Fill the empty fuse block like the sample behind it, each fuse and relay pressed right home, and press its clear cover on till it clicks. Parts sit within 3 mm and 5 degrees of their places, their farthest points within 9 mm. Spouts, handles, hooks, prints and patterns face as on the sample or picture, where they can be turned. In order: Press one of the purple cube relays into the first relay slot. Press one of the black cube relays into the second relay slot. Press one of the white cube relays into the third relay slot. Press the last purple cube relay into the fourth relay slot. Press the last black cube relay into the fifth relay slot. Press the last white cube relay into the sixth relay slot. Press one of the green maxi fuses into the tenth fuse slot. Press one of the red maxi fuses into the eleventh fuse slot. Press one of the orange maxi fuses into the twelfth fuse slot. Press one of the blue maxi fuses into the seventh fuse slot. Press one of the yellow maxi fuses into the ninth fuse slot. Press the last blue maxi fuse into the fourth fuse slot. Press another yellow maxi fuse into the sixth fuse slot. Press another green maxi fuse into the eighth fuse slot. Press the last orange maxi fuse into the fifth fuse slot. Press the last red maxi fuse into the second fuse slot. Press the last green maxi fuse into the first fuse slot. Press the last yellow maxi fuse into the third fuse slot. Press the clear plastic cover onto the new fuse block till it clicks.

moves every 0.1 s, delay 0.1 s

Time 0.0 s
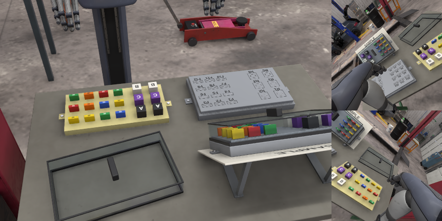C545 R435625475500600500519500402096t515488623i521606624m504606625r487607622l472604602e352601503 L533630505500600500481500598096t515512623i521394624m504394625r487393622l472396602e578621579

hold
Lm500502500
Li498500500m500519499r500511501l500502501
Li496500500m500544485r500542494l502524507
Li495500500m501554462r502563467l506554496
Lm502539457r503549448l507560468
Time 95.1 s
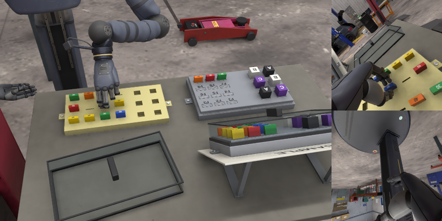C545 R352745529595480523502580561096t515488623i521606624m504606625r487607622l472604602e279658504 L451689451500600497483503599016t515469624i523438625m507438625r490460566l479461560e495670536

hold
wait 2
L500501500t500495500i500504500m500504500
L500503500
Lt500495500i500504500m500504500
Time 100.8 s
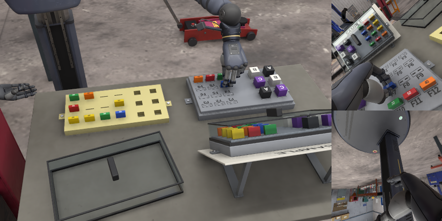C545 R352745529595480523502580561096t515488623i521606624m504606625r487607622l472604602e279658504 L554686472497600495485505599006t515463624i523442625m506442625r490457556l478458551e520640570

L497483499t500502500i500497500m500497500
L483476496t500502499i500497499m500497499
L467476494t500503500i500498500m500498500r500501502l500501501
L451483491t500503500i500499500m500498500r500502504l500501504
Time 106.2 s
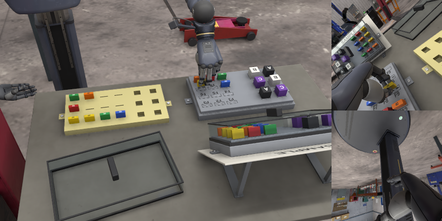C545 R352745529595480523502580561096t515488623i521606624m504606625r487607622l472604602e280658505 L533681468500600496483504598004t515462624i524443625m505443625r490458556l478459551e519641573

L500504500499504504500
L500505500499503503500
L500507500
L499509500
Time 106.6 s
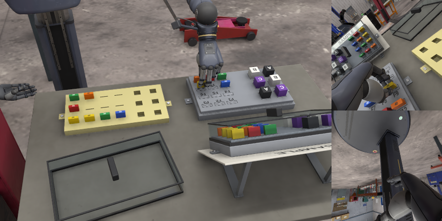C545 R352745529595480523502580561096t515488623i521606624m504606625r487607622l472604602e280658504 L533683468496600495487505599004t515462624i524443625m505443625r490458556l478459551e519642573

L499512500
L500516501
L500517501
L500517501i497512495m500510496r500499500l500499500
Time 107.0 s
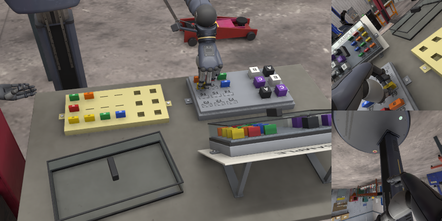C545 R351745530595480523502580560096t515488623i521606624m504606625r487607622l472604602e280658505 L533685468497600494487506599004t515462624i524443625m505443624r490458556l478459551e518643573

Li498510496m500511495
L501505500
L500499500
L500498500501500501500
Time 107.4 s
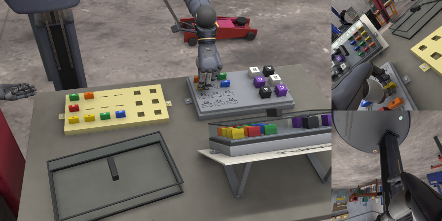C545 R352745529595480523502580561096t515488623i521606624m504606625r487607622l472604602e280658505 L533686468496600495487505599004t515462624i523443625m506444625r490457556l478458551e518643573

hold
hold
hold
hold
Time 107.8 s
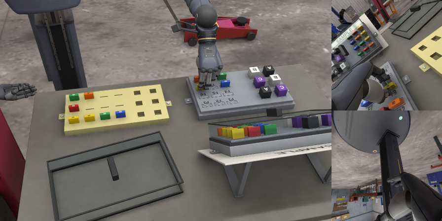C545 R352745529595480523502580561096t515488623i521606624m504606625r487607622l472604602e280658505 L533686468496600495487504599005t515462624i524443625m506443625r490457556l478458551e518643573

L500499500t501488496i499505498m500506498
Lt500499500i500500501m500501500
L499492500t500501500i500499500m500499500
L497484499t500502500i500498500m500497500
L486476494t500503499i500496499m500496499
L472475489t500504500i500497500r500500501l500500501
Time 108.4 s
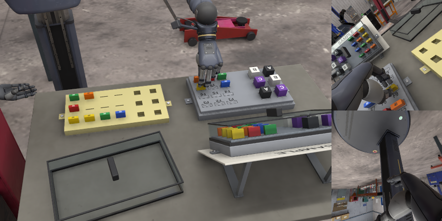C545 R352745529595480523502580561096t515488623i521606624m504606625r487607622l472604602e280658504 L531680467496600495487504599010t515465624i524440625m506440625r490457556l478458551e520641572

L458482482m500498500r500502503l501502503
L448491477501499499500r500503504l501503504
L443497475r500500504l500501504
L442499476500499499500i500499500m500499500r500500504l500500503
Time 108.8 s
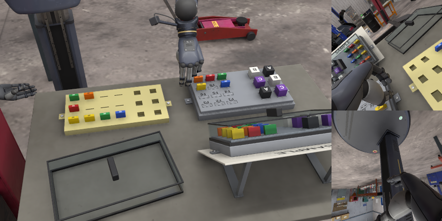C545 R352745529595480523502580561096t515488623i521606624m504606625r487607622l472604602e280658505 L510675458497600496486504599015t515468624i524438625m506438625r490459560l478460555e519646562

L442500476500499499500r500500502l500500503
L443500476500499499500t500501500r500500502
L443501476500499499500r500500502
L443503476500499499500r500500502l501500501
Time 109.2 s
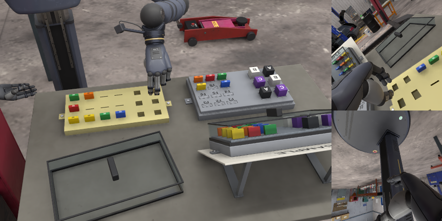C545 R352745529595480523502580561096t515488623i521606624m504606625r487607622l472604602e280658504 L486675448499600496484504599017t515469624i524437625m506437625r490459564l478460558e511657543

L447511477r500500502l501500501
L454520481500499500500
L471526488r500501501l500501501
L487527495r500501501
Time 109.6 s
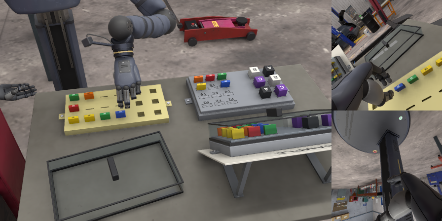C545 R352745529595480523502580561096t515488623i521606624m504606625r487607622l472604602e280658505 L466682439500600497483503598017t515469624i524437625m506437625r490459565l479461559e499665531

L497523500
L500516501
L500507500
L500503500
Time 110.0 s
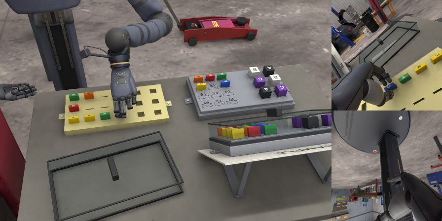C545 R352745529595480523502580561096t515488623i521606624m504606625r487607622l472604602e280658504 L466689439500600496483504598017t515469624i524437625m506437625r490460566l478461560e497667533

hold
hold
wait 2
L501500500t500495500i500505500m501504500
L501501500
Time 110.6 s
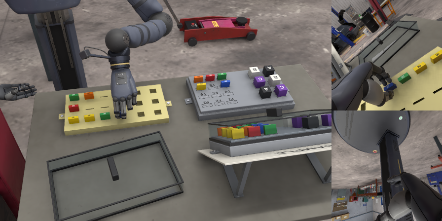C545 R352745529595480523502580561096t515488623i521606624m504606625r487607622l472604602e280658505 L466690439500600496483504598017t515469624i524437625m506437625r490460566l478461560e497667534

Lt500495500i500505500m500504500
Lt500495500i500505500m500505500
Lt501500500i500505500
L500499500t501495498i499502499m500501499
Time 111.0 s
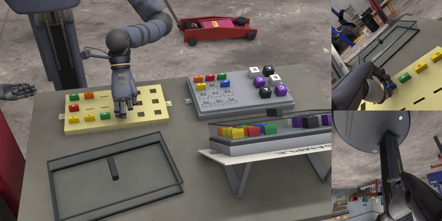C545 R352745529595480523502580561096t515488623i521606624m504606625r487607622l472604602e280658505 L466690439500600496483504598007t515464625i524443626m507442626r490460566l478461560e498667534

L500494500t502485494i498505497m499504497r500499498l501499498
L500487500t503476491i498509496m499508496r500500497
L501477500t503477490i498511495m499510495r500500497l501499497
L504469501t503478491i498512495r500500497
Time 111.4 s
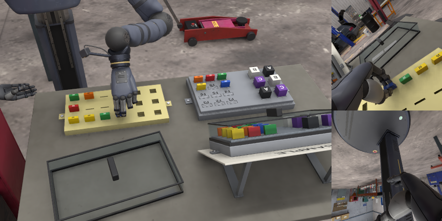C545 R352745529595480523502580561096t515488623i521606624m504606625r487607622l472604602e280658504 L466686439500600496483504598004t515462624i524443625m506442625r490460564l479460558e498665532

L518466504t502479491m499511495r500500497l500500498
L534467508r500500497l500500498
L548478512r500500497l500500498
L555489514
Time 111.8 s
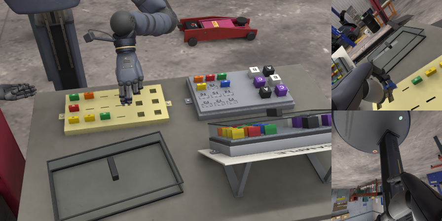C545 R352745529595480523502580561096t515488623i521606624m504606625r487607622l472604602e280658505 L476672442500600496483504598004t515462624i524443625m506443625r490460560l479460555e506659534

L558497515r500499497l500499498
L558499514
L558500514
L558500514500500499500r500499499l500499498
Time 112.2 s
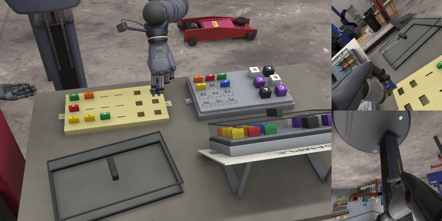C545 R352745529595480523502580561096t515488623i521606624m504606625r487607622l472604602e280658505 L501671448499600496483504598004t515462624i524443625m506443625r490459557l478459553e515651548

L558501514
L558500514
L558500514r499499499
L558500514
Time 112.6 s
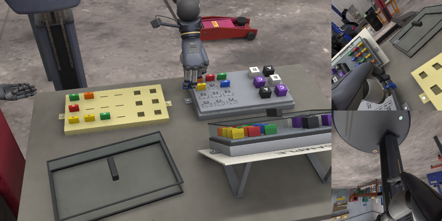C545 R352745529595480523502580561096t515488623i521606624m504606625r487607622l472604602e280658505 L526670454500600496483504598004t515462624i524443625m506443625r490458557l478458551e520643558

L558504514
L555507513
L544516511
L531521508
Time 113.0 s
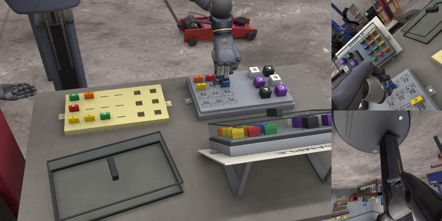C545 R352745529595480523502580561096t515488623i521606624m504606625r487607622l472604602e280658505 L550673460500600496483504598004t515462624i524443625m506443625r490457556l478458551e522640560

L516521504
L505516501
L500509500
hold
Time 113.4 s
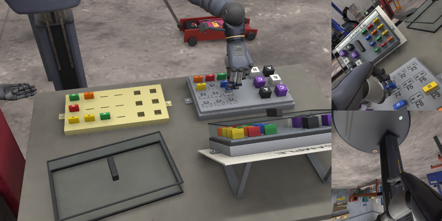C545 R352745529595480523502580561096t515488623i521606624m504606625r487607622l472604602e280658505 L556681462500600496483504598004t515462624i524443625m506443625r490457556l478458551e521642559

L500500500
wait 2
L500502500499500501500
L500503501498501501500
L500506501498501501500
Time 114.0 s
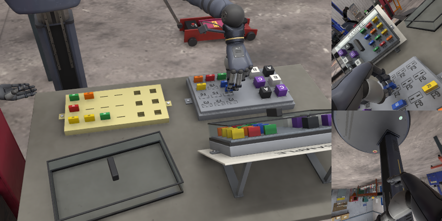C545 R352745529595480523502580561096t515488623i521606624m504606625r487607622l472604602e280658504 L556682462499600495483505598004t515462624i524443625m506443625r490457556l478458551e521643560

L500507500
L500509500
L499512500t501479492i498513495
L500517500
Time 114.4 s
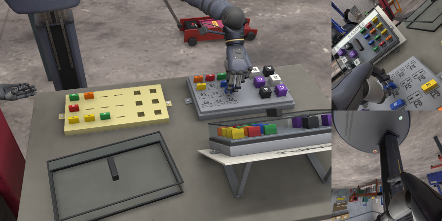C545 R352745529595480523502580560096t515488623i521606624m504606625r487607622l472604602e280658504 L556684462499600493484507598004t515462624i524443625m506443625r490457556l478458551e520644560

L501518500
L500517501
Lt503477491i497511496
L500505500
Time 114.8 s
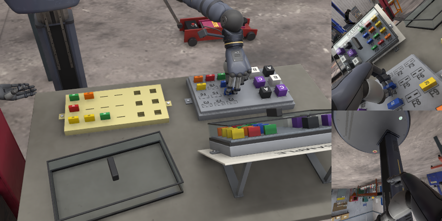C545 R351745530595480523502580560096t515488623i521606624m504606625r487607622l472604602e280658505 L556686462499600492483507598004t515463624i525444625m506444624r490457556l478458551e519645560

L500499500
L500499500
L500499500
hold
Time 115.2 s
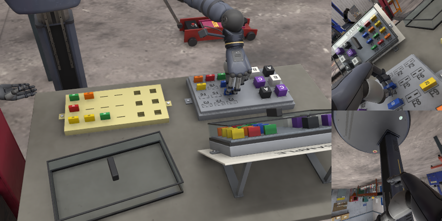C545 R352745529595480523502580561096t515488623i521606624m504606625r487607622l472604602e280658504 L556686462499600494484506599004t515462624i524443625m506443625r490457556l478458551e520644560

hold
Lt502483493i498509496m500507496
Lt500494498i499503499m500503499
L500492500t500501500i500499500m500499500
L497483499t500502500i500498500m500498500
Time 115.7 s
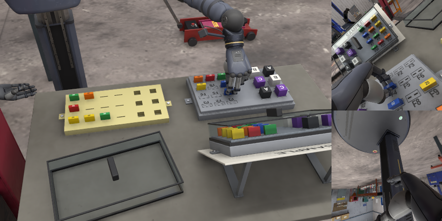C545 R352745529595480523502580561096t515488623i521606624m504606625r487607622l472604602e280658505 L556685462498600494484506599007t515464624i524442626m506442625r490457556l478458551e520644560

L484475496t500503500i500497500m500497500
L467475493t500504500i500495500m500496500r500500501l500500501
L452483490r500500503l500502504
L443492487i500498500r500501503l500501503
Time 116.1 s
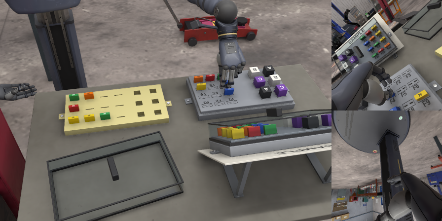C545 R352745529595480523502580560096t515488623i521606624m504606625r487607622l472604602e280658505 L544675459499600494484506598015t515468624i524438625m506438625r490458557l478459552e521642561

L439498486r500502506l501502505
L438500486501500500500l501500503
L438500486r500500504l500499503e489520482
L438499486r500500502l500500502
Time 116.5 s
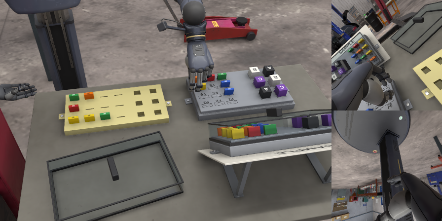C545 R352745529595480523502580561096t515488623i521606624m504606625r487607622l472604602e280658504 L517675453499600495484505599016t515468624i524437625m506438625r490459563l478460557e518648557

L438500486r500500502
L438500486
L438500486r500500502l501500501
L439500486501500500500
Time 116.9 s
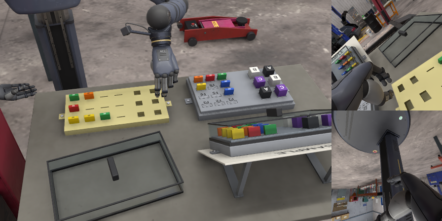C545 R352745529595480523502580561096t515488623i521606624m504606625r487607622l472604602e280658504 L490675447499600495484505599016t515468624i524437625m506438625r490459565l478460559e510657544

L439500486l501500501
L438500486
L438500486
L439502486
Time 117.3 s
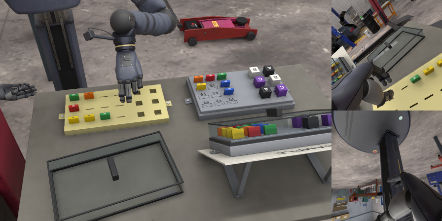C545 R352745529595480523502580561096t515488623i521606624m504606625r487607622l472604602e280658504 L464675440500600496483504599016t515468624i524437625m506438625r490459566l479460560e498664528

L442510487
L448519488501500500500
L466525492
L484528497
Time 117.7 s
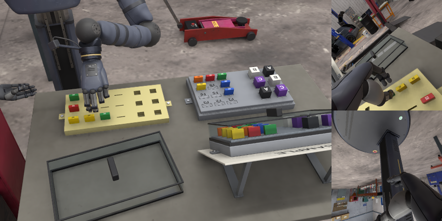C545 R352745529595480523502580561096t515488623i521606624m504606625r487607622l472604602e280658505 L443682435500600497483503599016t515468624i524437625m506438625r490459566l479460560e484669519

L495525500
L500517501
L501508500
hold
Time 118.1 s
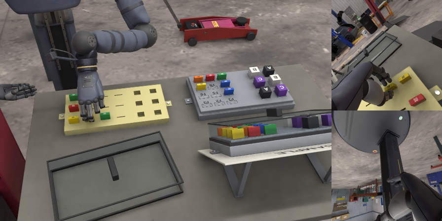C545 R352745529595480523502580561096t515488623i521606624m504606625r487607622l472604602e280658504 L441689435500600496484503599016t515468624i524437625m506438625r490459566l479460560e483671522

hold
hold
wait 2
L500501501t500495500i500505500m501504500
L501502501
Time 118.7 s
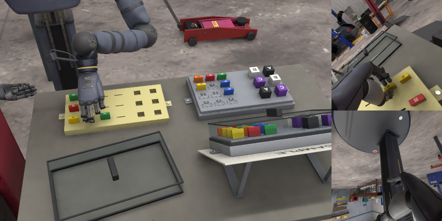C545 R352745529595480523502580561096t515488623i521606624m504606625r487607622l472604602e280658504 L441689435500600496484503599016t515468624i524437625m506438625r490459566l479460560e483671522

Lt500495500i500506500m500504500
L500501500t500496500i500506500m500505500
Lt500499500i500501500m499500500
L500500500t501491497i499504498m500503498r500500499l500500499
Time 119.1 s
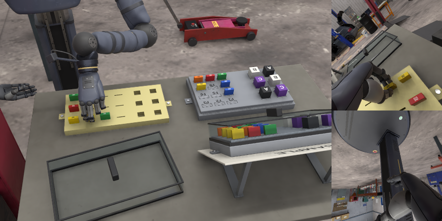C545 R352745529595480523502580561096t515488623i521606624m504606625r487607622l472604602e280658504 L442690435500600496483504599007t515465625i525443626m507443626r490459566l479460560e483672522

L500494500t502481493i498508496m499507496r500500497l500500497
L500486500t503476490i497512495m499511495
L501476500r500500497l501500497
L504468501m500511495r500500497e506490487
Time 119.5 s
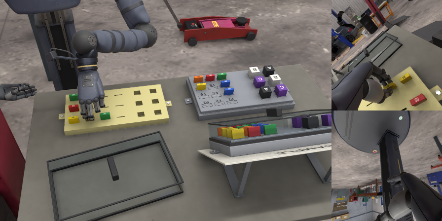C545 R352745529595480523502580561096t515488623i521606624m504606625r487607622l472604602e280658504 L442686435500600496483503599004t514462624i524443625m506443625r490460564l479460557e483670520

L519465505l501499498
L537468509r500500497l500500498
L551479512
L558490514r500499497l500500498
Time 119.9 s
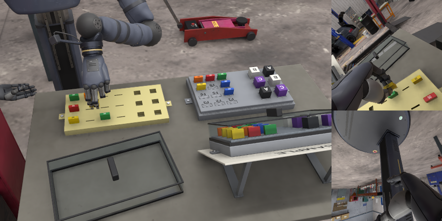C545 R352745529595480523502580561096t515488623i521606624m504606625r487607622l472604602e280658504 L452672438500600496484504599004t515462624i524443625m507443625r490460560l479460554e493665521

L559497515
L559499515
L559500514r500499498l500499499
L560501514
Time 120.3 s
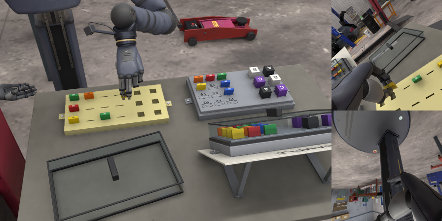C545 R352745529595480523502580561096t515488623i521606624m504606625r487607622l472604602e280658504 L478671444499600496484504599004t515462624i524443625m507443625r490459558l479460552e506660537

L560501514
L560500514500499499500r500499499l500499499
L559500514
L559500514
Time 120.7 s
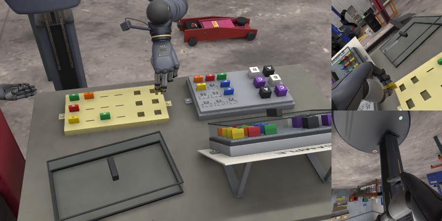C545 R352745529595480523502580561096t515488623i521606624m504606625r487607622l472604602e280658504 L504671451500600496483504598004t515462624i524443625m507443625r490458556l478458551e515652551

L559503514
L557507514
L546515512
L533521508
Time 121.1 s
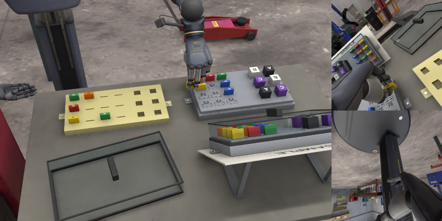C545 R352745529595480523502580561096t515488623i521606624m504606625r487607622l472604602e280658504 L528673457500600496483504598004t515462624i524443625m507443625r490457556l478458551e519646560

L517522504
L506517501
L500509500
hold
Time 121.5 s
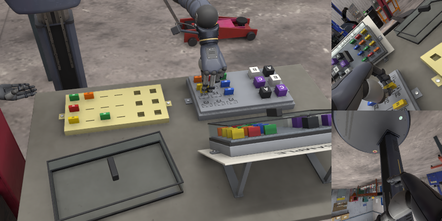C545 R352745529595480523502580561096t515488623i521606624m504606625r487607622l472604602e280658504 L535681458500600496483504598004t515462624i524443625m507443625r490457556l478458551e518648561

hold
L500500500
hold
L500501499500499502500
L500503499501498503500
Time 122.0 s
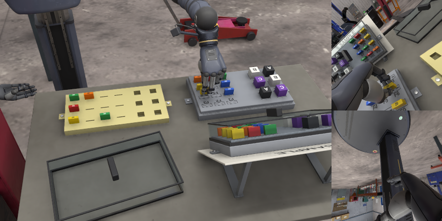C545 R352745529595480523502580561096t515488623i521606624m504606625r487607622l472604602e280658504 L535682458499600496482504598004t515462624i524443625m507443625r490457556l478458551e518648561

L500505500
L500507500
L500509500
L499512500
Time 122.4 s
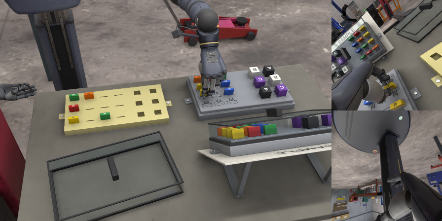C545 R352745529595480523502580560096t515488623i521606624m504606625r487607622l472604602e280658504 L535683458498600497481503598004t515462624i524443625m507443625r490457556l478458551e517649561

L499516500
L500518501
L500518501
L500515500
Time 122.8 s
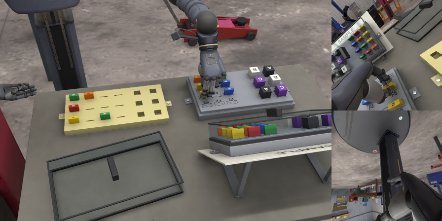C545 R351745530595480523502580560096t515488623i521606624m504606625r487607622l472604602e280658504 L535686458498600496481504598004t515462624i524444625m507443624r490457556l478458551e516650561

L500505500
L500499500
L500498500
hold
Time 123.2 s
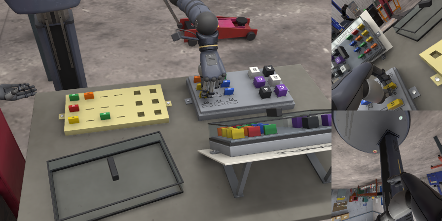C545 R352745529595480523502580561096t515488623i521606624m504606625r487607622l472604602e280658504 L535686458498600497481502598004t515463624i524444625m507443625r490457556l478458551e517649561

hold
Lt501488496i499506498m499505498
Lt500501500i500501500m500501500
L499492500t500502500i500499500m500499500
L496483500t500502500i500497500m500497500
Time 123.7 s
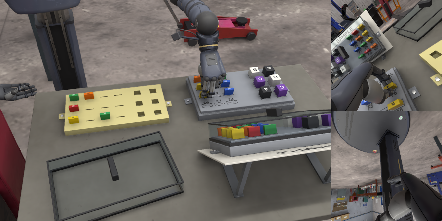C545 R352745529595480523502580561096t515488623i521606624m504606625r487607622l472604602e279658504 L535685458498600497481502598008t514465624i524443626m507442625r490457556l478458551e517649561

L483476501t500503499i500496499m500496499
L467475501t500503500i500496500m500497500r500501502l500501501
L452482501m500498500r500501504l501502503
L442491501t501502500l501502506
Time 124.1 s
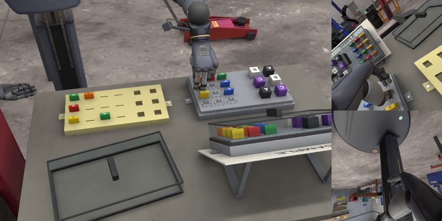C545 R352745529595480523502580561096t515488623i521606624m504606625r487607622l472604602e280658504 L522675458498600497481503598014t514468624i524438625m507439625r490458558l478459552e518648561

L437498502t501501500i500499500r500501506l500500504
L437500501500501501500l500501502
L438500501500504501500r500501505l500500502
L441500501500509500500r500500502
